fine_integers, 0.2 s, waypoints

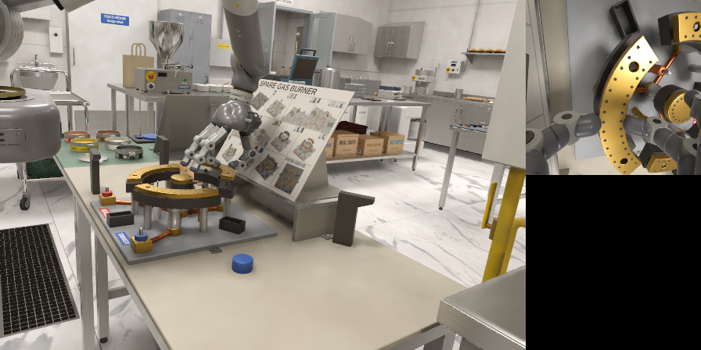R 562 207 131, -22 -2 -98, -97 -5 22, 24, tips 0 -26 158, 30 95 176, 0 21 161, -30 95 176. Base. Camera 123 -740 405, 49 83 -27, 87 -49 8
56231,20742,13091,21590,-20399,-2235,2371,0,-2585,15817,3034,9505,17575,0,2116,16104,-3034,9512,17645,0,0,0

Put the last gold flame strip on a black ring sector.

56107,20685,12548,21578,-20400,-2242,993,0,-653,14674,3034,9467,17591,0,-903,14074,-3034,9479,17660,29,0,-4
